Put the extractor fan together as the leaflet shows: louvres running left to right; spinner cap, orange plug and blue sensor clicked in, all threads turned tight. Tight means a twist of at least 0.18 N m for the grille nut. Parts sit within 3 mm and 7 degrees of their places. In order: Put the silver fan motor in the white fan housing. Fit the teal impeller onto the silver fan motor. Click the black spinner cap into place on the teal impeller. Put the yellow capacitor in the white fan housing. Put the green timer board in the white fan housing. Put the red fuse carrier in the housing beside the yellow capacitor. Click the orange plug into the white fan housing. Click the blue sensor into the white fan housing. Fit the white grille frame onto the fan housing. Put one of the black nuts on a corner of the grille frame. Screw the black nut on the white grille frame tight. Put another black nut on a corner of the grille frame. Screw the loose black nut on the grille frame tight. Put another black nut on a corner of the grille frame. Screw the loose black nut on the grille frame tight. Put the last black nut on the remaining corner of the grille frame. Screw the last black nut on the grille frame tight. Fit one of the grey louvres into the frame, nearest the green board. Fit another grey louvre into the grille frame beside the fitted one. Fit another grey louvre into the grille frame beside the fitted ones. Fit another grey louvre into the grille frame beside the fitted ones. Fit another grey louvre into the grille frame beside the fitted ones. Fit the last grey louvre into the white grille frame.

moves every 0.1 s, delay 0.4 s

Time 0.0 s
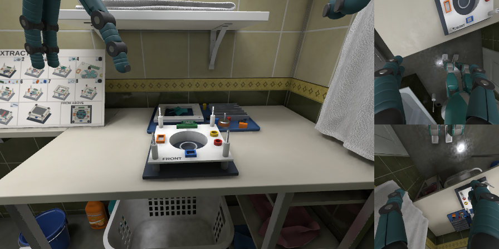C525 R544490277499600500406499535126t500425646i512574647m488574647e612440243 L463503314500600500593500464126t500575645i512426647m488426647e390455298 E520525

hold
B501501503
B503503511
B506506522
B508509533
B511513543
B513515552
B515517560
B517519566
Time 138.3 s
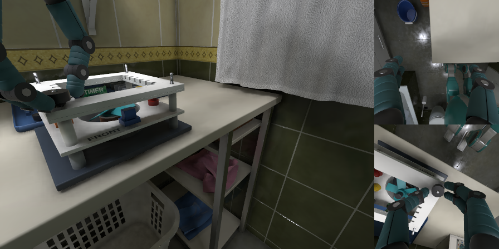C526 R463515298499600500485500401029t500476646i512523647m488522647e520456347 L402502243501600500577499564126t500575645i512426647m488426647e374472179 E460526

R500500499500442499500e498504500
R500500499500441500500t500504500i500495500m500495500
R500500499500441500500t500505500m500494500e498502499
R500500499500444500500t500505500i500495500m500494500
R500500499500453500500t500505500i500495500m500494500
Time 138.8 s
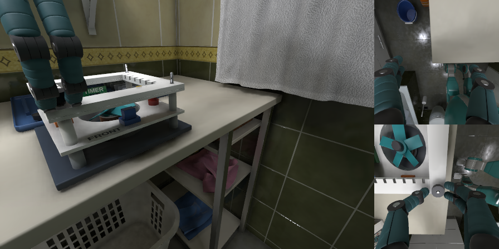C526 R463515297500600500582500443029t500476646i512523647m488522647e519459347 L402502243501600500577499564126t500575645i512426647m488426647e374472179 E460526

R500500500500468500500t500505500i500499500m500499500
R499500501500494500500t500501499i500499499m500498499
R499500501500519500500t500505498i500495498m500495498
R500500501500540500500t500510496i500491497m500490496e501494500
R500500501500554500500t500513495i500490497m500488496
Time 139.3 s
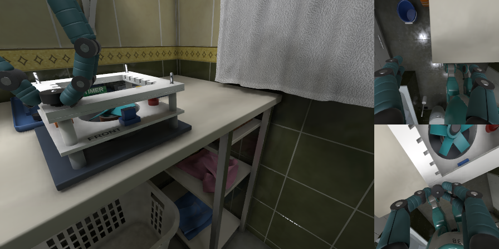C526 R463515297500600500592500540019t500482646i512518647m488516647e519461347 L402502243501600500577499564126t500575645i512426647m488426647e374472179 E460526

R500500501500559500500t500508497i500494498m500491497
R500500501500559500500t500509496i500494498m500491497
R500499501501560500500t500511496i500493498m500490497e501494500
R500499501501560500500t500512495i500491497m500489496
R501500501500560501500e504491500
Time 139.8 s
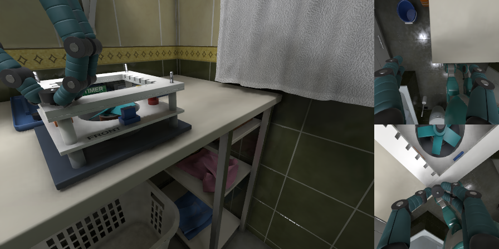C526 R463514297500600500600500499015t500483645i512516646m488516647e519460347 L402502243501600500577499564126t500575645i512426647m488426647e374472179 E460526

R501500501500560501500
R501499500500560500500
R500500500500560500500
R500500500501560500500
R500499500501560500500e500491499
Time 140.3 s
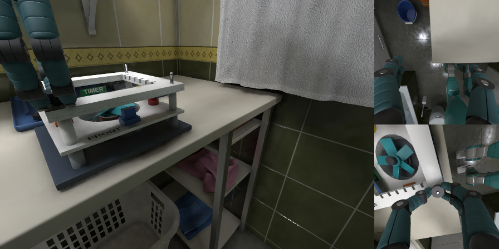C526 R463515298500600500544500410015t500484645i512516646m488516647e520457347 L402502243501600500577499564126t500575645i512426647m488426647e374472179 E460526

R500500500500559500500
R500500500500559501500
R500499499500559500500
R500499499500560500500e501493499
R499500500500560500500
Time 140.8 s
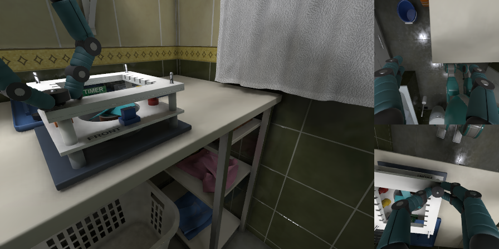C526 R464515297500600500438500422015t500484645i512516646m488515647e520454347 L402502243501600500577499564126t500575645i512426647m488426647e374472179 E460526

R499499500501560500500
R499499500501560500500e499491498
R499500500500559500500
R499499500500559501500
R499499500501560501500
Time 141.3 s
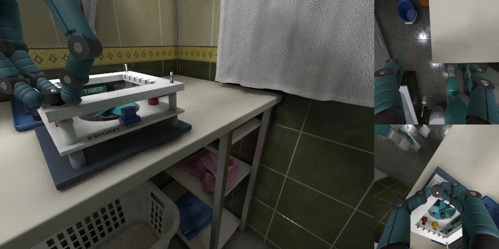C526 R464515297500600500402500521015t500483645i512516646m488515647e521452346 L402502243501600500577499564126t500575645i512426647m488426647e374472179 E460526

R499500500501560500500e499492498
R499499500500558500500t500509496i500495498m500493497
R499499500500547500500t500503499i500498499m500497499
R499500500500534500500t500499500i500501500m500501500
R499500500500519500500t500498500i500502500m500502500
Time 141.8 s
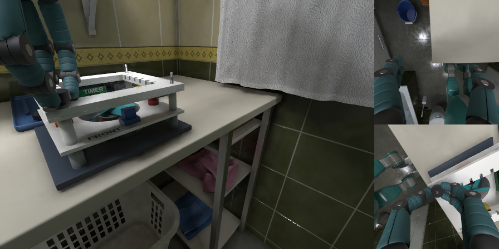C526 R464515297500600500476500597015t500483645i512515646m488515647e520449346 L402502243501600500577499564126t500575645i512426647m488426647e374472179 E460526

Rt500497500i500503500m500503500
Rt500496500i500504500m500504500
Rt500496500i500505500m500505500
hold
R500500500500498500500
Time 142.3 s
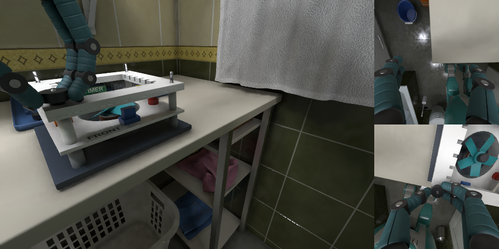C526 R463515297500600500549500587019t500481645i512517646m488517647e520446345 L402502243501600500577499564126t500575645i512426647m488426647e374471179 E460526

R501500500500488500500
R501500500500474500500
R501500500500459500500e501502501
R501500500500447500500
R501500500500441500500
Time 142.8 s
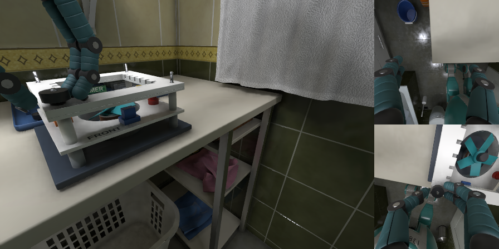C526 R463515297500600500549500587029t500477645i512522646m488523647e520446345 L402502243501600500577499564126t500575645i512426647m488426647e374471179 E460526

R501500500500440499500e501504502
R501500501500441499500
R500500501499441500500
R500500501499440500500
R500499501500440500500e501503501
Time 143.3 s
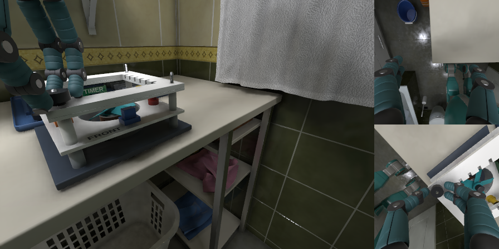C526 R464515297500600500471500596029t500477645i512523646m488523647e520449346 L402502243501600500577499564126t500575645i512426647m488426647e374472179 E460526

R501500501500441500500
R500500501500441499500
R500500501500440499500
R499500500500440500500e500504501
R499500500500441500500
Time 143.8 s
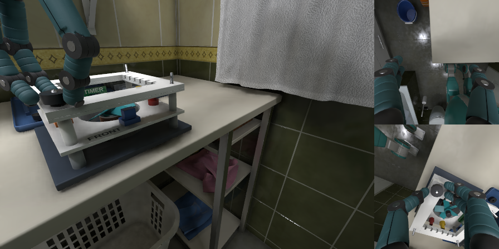C526 R464515297500600500401500517029t500477645i512523646m488523647e521452346 L402502243501600500577499564126t500575645i512426647m488426647e374472179 E460526

R499500501500440500500
R499500501500440499500
R499500500500441499500e498503500
R499500499500441500500
R499500499499441500500
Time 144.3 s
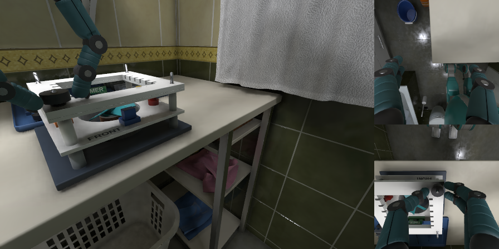C526 R464515297500600500441500419029t500477645i512523646m488523647e520455347 L402502243501600500577499564126t500575645i512426647m488426647e374472179 E460526

R500500499499440499500e498505500
R499500500500440500500
R499500500500440500500
R500500499500440500500t500504500i500496500m500495499e499503500
R500500499500441500500t500505500i500495500m500494500
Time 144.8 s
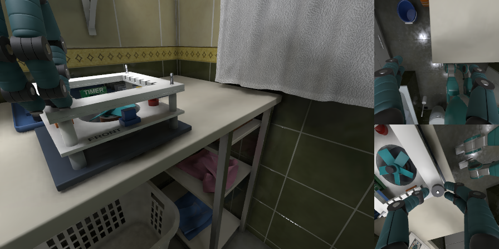C526 R463515297500600500547500412029t500477645i512523646m488523647e520458347 L402503243501600500577499564126t500575645i512426647m488426647e374472179 E460526

R500500499500442500500t500505500
R500500499500452500500t500505500i500495500m500495500
R500500499500468500500t500505500i500495500m500499500e500500500
R500500500500494500500t500499500i500495500
R500500501500519500500t500503499i500498499m500496499
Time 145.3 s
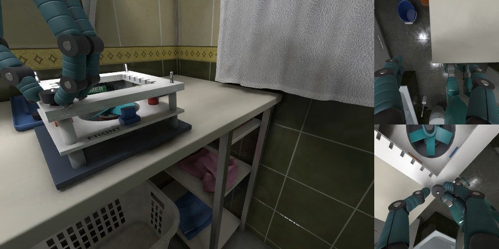C526 R463514297500600500600500504023t500479645i512520646m488520647e519460347 L402502243501600500577499564126t500575645i512426647m488426647e374471179 E460526

R500501501500540500500t500508497i500495498m500492498
R500500501500554500500t500510496i500495498m500491497
R500500501500559500500t500510496i500494498m500491497e502492500
R500500501500559500500t500510496m500491497
R500500500501559500500t500511496i500493497m500490496
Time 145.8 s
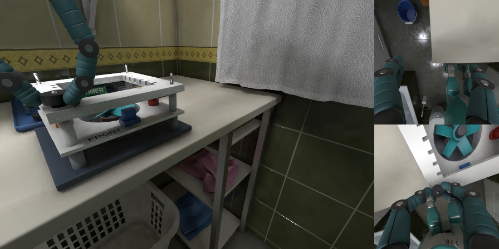C526 R463515297500600500593500538018t500482646i512516647m488518647e519461347 L402503243501600500577499564126t500575645i512426647m488426647e374472179 E460526

R500500500501560500500t500512495i500492497m500489496
R500500500500560501500t500513495i500491497m500488496
R500500500500560501500m500489496e504493501
R500500500500560500500
R500499500500560500500
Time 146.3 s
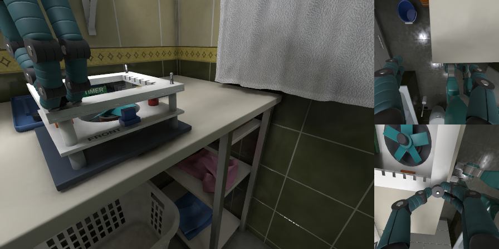C526 R463515297500600500578500438015t500484645i512516646m488516647e519459347 L402502243501600500577499564126t500575645i512426647m488426647e374472179 E460526

R500499500501560500500
R500500500501560500500e500492499
R500500500501560501500
R500500500500560501500
R499500500500560501500
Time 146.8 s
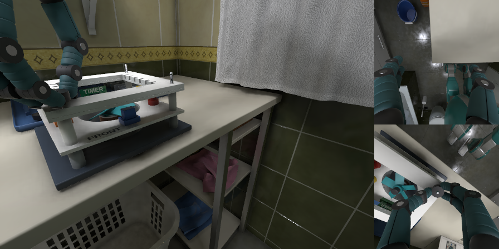C526 R464515298500600500478500402015t500484645i512515646m488516647e520456347 L402502243501600500577499564126t500575645i512426647m488426647e374472179 E460526

R499500500500560500500e500494500
R499500500500560500500
R499500500500560500500e500491498
R499499500501560500500
R499499500501560500500
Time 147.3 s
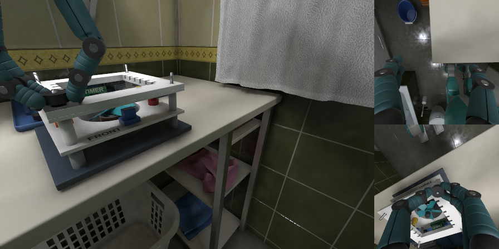C526 R464515297500600500403500477015t500484645i512515646m488516647e520453347 L402502243501600500577499564126t500575645i512426647m488426647e374472179 E460526

R499500501500560500500
R499500501500559501500
R499500501501560500500e500490498
R499500501501558500500t500510496i500494498m500492497
R499499501500547500500t500503499i500498499m500497499
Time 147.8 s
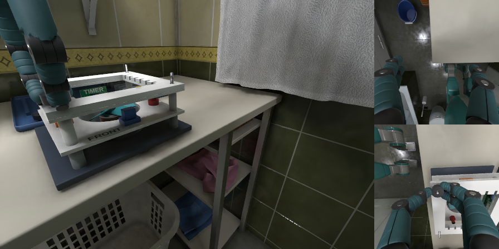C526 R464515297500600500437500578015t500483645i512515646m488516647e520450346 L402502243501600500577499564126t500575645i512426647m488426647e374472179 E460526

R500499501500534500500t500499500i500501500m500501500
R500500500500519500500t500498500i500502500m500502500
Rt500497500i500504500m500503500
Rt500496500i500505500m500504500
Rt500496500i500506500m500505500
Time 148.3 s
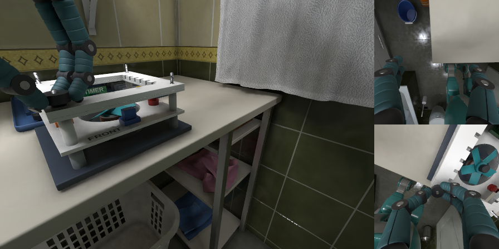C526 R463515297500600500535500594016t500483645i512515646m488516647e520447345 L402502243501600500577499564126t500575645i512426647m488426647e374472179 E460526

Rm500503500
R500500500500498500500i500502500
R500500500500488500500
R500500500500475500500
R501500500500459500500
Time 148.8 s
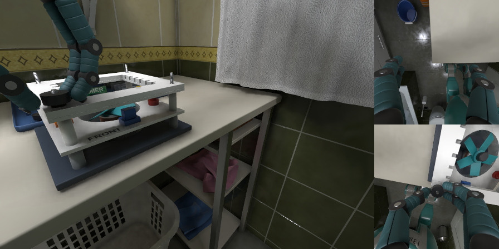C526 R463515297500600500550500587026t500478646i512520646m488521647e520446345 L402502243501600500577499564126t500575645i512426647m488426647e374472179 E460526

R501500500500447500500e501503501
R501500500500442500500
R501500500500440500500
R501500501500440499500
R501500501500440499500e500504501
